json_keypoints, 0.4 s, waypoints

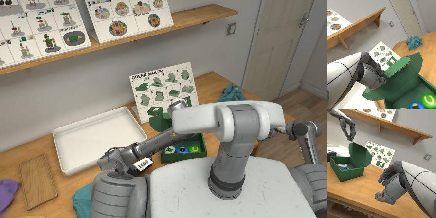R 549 -364 974, 15 45 -88, 85 39 34, 30, tips 15 27 134, 25 74 135, 6 73 135, -11 74 132. L 620 4 1069, 31 -3 -95, -94 11 -31, 0, tips 17 -44 134, 24 -53 135, 6 -54 135, -11 -51 131. Base. Camera -211 137 1780, 78 -5 -62, -7 -100 -2
{"right": {"points": [530.9, -417.3, 1080.2, 527.2, -373.5, 965.8, 569.9, -353.8, 982.9], "thumb": [14.7, 27.3, 134.4], "index": [24.9, 73.6, 135.2], "middle": [6.3, 73.5, 135.0], "ring": [-11.1, 73.9, 131.6]}, "left": {"points": [582.7, 8.1, 1183.5, 610.3, 5.2, 1066.3, 629.2, 3.0, 1072.5], "thumb": [17.4, -43.9, 134.3], "index": [24.4, -52.9, 134.9], "middle": [5.9, -53.7, 134.7], "ring": [-11.2, -51.2, 131.3]}, "base": [0.0, 0.0, 0.000]}

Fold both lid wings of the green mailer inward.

{"right": {"points": [531.4, -417.0, 1080.2, 527.8, -373.2, 965.8, 570.3, -353.5, 982.8], "thumb": [15.1, 27.3, 134.5], "index": [24.9, 73.8, 135.5], "middle": [6.7, 73.2, 134.7]}, "left": {"points": [577.8, 10.2, 1119.3, 620.4, 5.4, 1006.7, 638.3, 3.2, 1015.4], "thumb": [18.5, -53.0, 131.2], "index": [23.4, -49.2, 133.3], "middle": [5.8, -52.0, 134.2], "ring": [-11.2, -55.2, 131.3]}}
